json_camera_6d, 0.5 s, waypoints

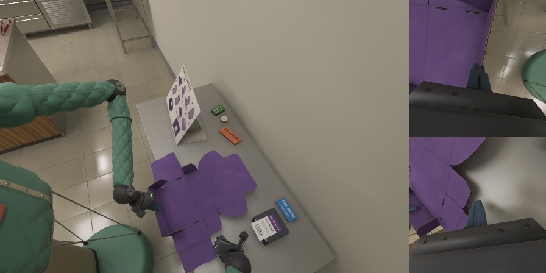R 76 449 866, -17 6 98, 89 43 13, 0. L -224 354 956, 55 56 63, -80 57 19, 3. Base. Camera 1814, 2 -59 -81
{"right": {"position": [0.076, 0.449, 0.866], "rotation": [0.419, -0.899, 0.124, 0.892, 0.433, 0.128], "gripper": 0.000}, "left": {"position": [-0.224, 0.354, 0.956], "rotation": [0.255, 0.600, -0.758, -0.797, 0.574, 0.186], "gripper": 0.003}, "base": [0.000, 0.000, 0.000]}

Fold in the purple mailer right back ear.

{"right": {"position": [0.071, 0.453, 0.885], "rotation": [0.424, -0.897, 0.122, 0.890, 0.438, 0.126], "gripper": 0.001}, "left": {"position": [-0.224, 0.355, 0.959], "rotation": [0.258, 0.599, -0.758, -0.799, 0.573, 0.182], "gripper": 0.000}, "base": [0.000, 0.000, 0.000]}
